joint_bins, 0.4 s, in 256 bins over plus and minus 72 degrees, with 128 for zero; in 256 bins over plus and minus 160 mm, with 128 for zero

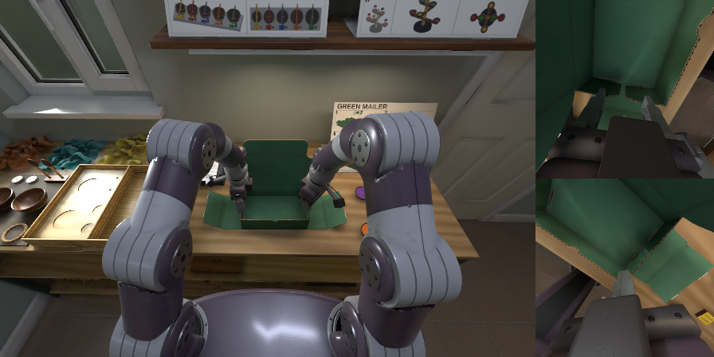R joints -5 21 20 105 11 33 -51, 425 -134 114, 0 10 -99, 74 -67 -7, 0. L joints -13 32 20 92 0 35 -77, 471 95 83, 1 0 -100, -100 0 -1, 66. Torso joints 656. Base. Head 0 50. Camera 17 -1 748, 64 0 -76, 0 -100 0

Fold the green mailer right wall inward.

157 139 124 115 136 136 144 0 128 128 128 128 128 128 128 182 128 128 128 128 128 128
